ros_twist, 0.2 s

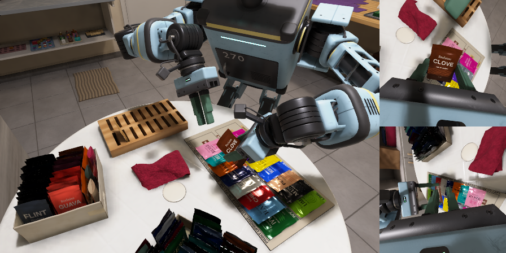R 584 66 192, 36 52 -78, -6 -82 -57, 19. L 574 154 128, -17 -56 -81, -99 8 15, 63. Base. Camera 991 267 570, -64 -39 -66, -52 85 0

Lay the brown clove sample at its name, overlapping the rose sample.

right_twist: {linear: {x: 0.054, y: -0.244, z: -0.063}, angular: {x: -0.68, y: 0.01, z: 0.96}}
right_gripper: {position: 0.019}
left_twist: {linear: {x: -0.087, y: -0.139, z: -0.085}, angular: {x: 0.90, y: 0.32, z: 1.00}}
left_gripper: {position: 0.060}
cmd_vel: {linear: {x: 0.000, y: 0.000}, angular: {z: 0.00}}
